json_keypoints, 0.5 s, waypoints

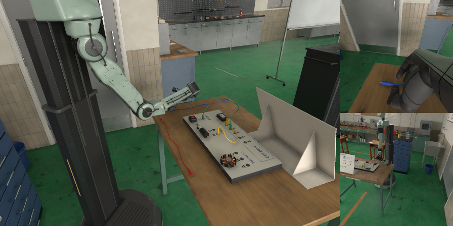R 166 488 31, -45 -31 -84, -58 82 0, 11, tips 23 35 129, 23 78 130, 7 52 90, -13 48 80. Base. Camera 759 -650 700, -40 78 -48, 90 43 -5
{"arm": {"points": [219.6, 525.2, 131.7, 174.9, 475.1, 31.1, 157.2, 500.3, 31.1], "thumb": [22.6, 35.2, 128.8], "index": [23.5, 77.7, 130.5], "middle": [7.4, 52.5, 89.6], "ring": [-13.5, 48.4, 79.5]}, "base": [0.0, 0.0, 0.000]}

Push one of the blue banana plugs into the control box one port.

{"arm": {"points": [191.4, 511.4, 103.7, 143.4, 464.4, 3.1, 127.5, 490.7, 3.1], "thumb": [22.6, 35.1, 128.8], "index": [22.8, 77.7, 130.9], "middle": [7.3, 52.2, 90.3], "ring": [-13.5, 48.4, 79.6]}, "base": [-0.2, 0.0, 0.000]}
